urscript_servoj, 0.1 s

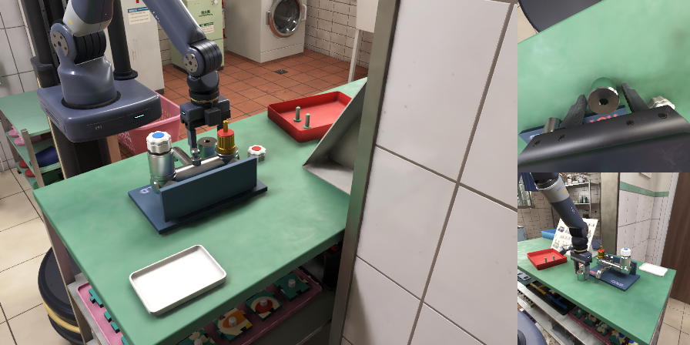R joints -18 42 94 1 44 21, 471 133 32, -1 1 -100, 6 100 0, 66. Torso joints 525. Base. Camera 1280 -358 552, -66 53 -54, 63 78 1
servoj([-0.3067, 0.7379, 1.6437, 0.0112, 0.7647, 0.3599])
rq_move(101)
set_torso([0.525])
set_base([0.000, 0.000, 0.0000])

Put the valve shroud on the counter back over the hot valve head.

servoj([-0.3070, 0.7434, 1.6452, 0.0113, 0.7566, 0.3601])
set_base([0.000, 0.000, -0.0001])
